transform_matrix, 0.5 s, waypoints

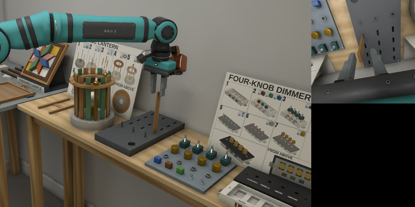R 676 -499 195, 0 0 -100, 18 98 0, 32. Camera -410 -1042 619, 83 42 -36, 47 -88 7
matrix: -0.984 0.177 -0.003 0.676 0.177 0.984 -0.001 -0.499 0.003 -0.001 -1.000 0.195; gripper: 0.032

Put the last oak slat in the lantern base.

matrix: -0.985 0.174 -0.001 0.676 0.174 0.985 -0.004 -0.499 0.000 -0.004 -1.000 0.185; gripper: 0.000
